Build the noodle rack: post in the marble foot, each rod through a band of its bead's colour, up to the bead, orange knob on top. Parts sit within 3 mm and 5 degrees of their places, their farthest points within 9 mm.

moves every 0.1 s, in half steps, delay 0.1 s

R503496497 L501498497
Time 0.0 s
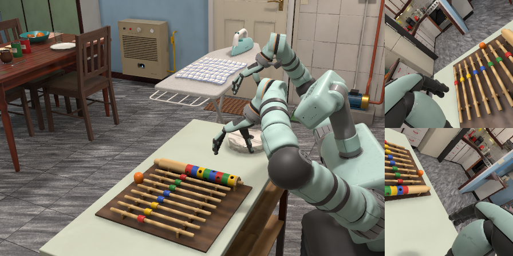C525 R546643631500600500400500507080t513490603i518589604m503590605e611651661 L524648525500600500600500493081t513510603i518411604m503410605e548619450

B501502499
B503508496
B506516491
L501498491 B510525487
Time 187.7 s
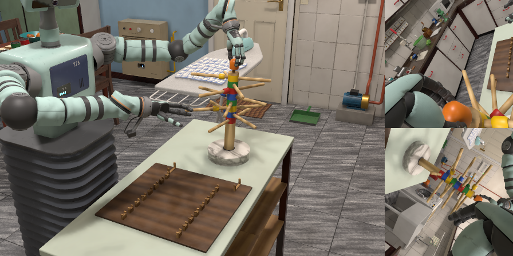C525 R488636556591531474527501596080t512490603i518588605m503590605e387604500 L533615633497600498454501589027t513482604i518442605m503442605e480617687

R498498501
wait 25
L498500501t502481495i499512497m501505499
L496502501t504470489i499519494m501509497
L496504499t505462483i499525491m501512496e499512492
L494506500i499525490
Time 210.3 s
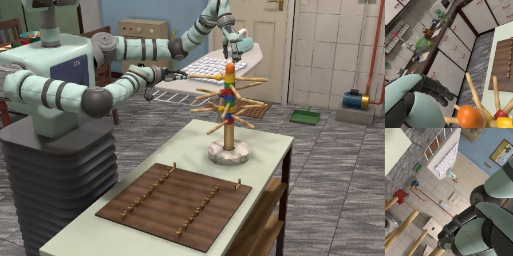C525 R487631642598518508491500600000t512537604i518545605m503541605e424617545 L530611632501600499454501589046t513491604i518432606m504432605e479616689

R507496496
R507496496
R505498496
R503498497
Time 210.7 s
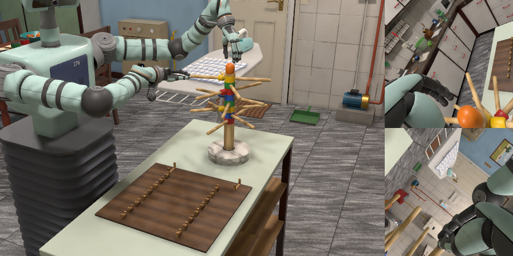C525 R490631641598518508492500600000t512537604i518545605m503541605e424617546 L530611632501600499454501589046t513491604i518432606m504432605e479616689

R497496499
R490496501
R478500509e501498504
R469506516
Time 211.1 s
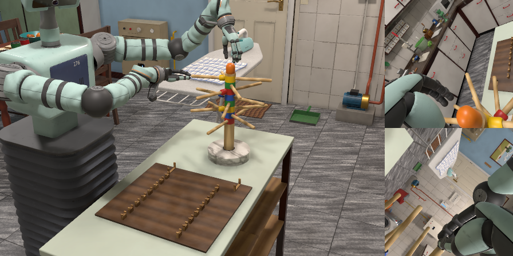C525 R489631641598518508492500600000t512537604i518545605m503541605e425616546 L530611632501600499454501589046t513491604i518432606m504432605e479616689

R471514528
R477526539
R489536543t501504499i499497499
R500542546
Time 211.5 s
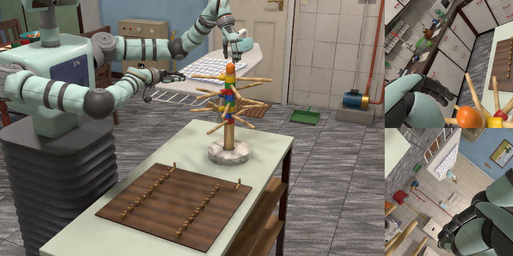C525 R485635647598518508492500600000t512537604i518545605m503541605e425620550 L530611632501600499454501589046t513491604i518432606m504432605e479616689

R514544544
R523542539t500503499i500497499e502516547
R525532526e506496538
R525522513e505488528
